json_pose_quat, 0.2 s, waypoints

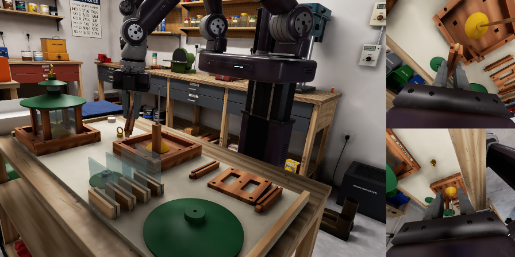R 390 -249 1088, 0 31 -95, -100 0 0, 36. L 532 28 982, 2 -4 -100, -83 56 -4, 19. Base. Camera 810 690 1175, -58 -75 -31, -80 59 7
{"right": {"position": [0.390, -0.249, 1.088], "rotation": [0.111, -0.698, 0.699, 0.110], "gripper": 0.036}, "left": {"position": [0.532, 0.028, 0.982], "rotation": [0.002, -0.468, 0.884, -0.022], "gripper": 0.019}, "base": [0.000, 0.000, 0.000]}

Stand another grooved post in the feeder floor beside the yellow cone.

{"right": {"position": [0.390, -0.200, 1.091], "rotation": [0.112, -0.698, 0.698, 0.109]}, "left": {"position": [0.494, 0.043, 1.010], "rotation": [-0.067, -0.567, 0.815, -0.095], "gripper": 0.000}}
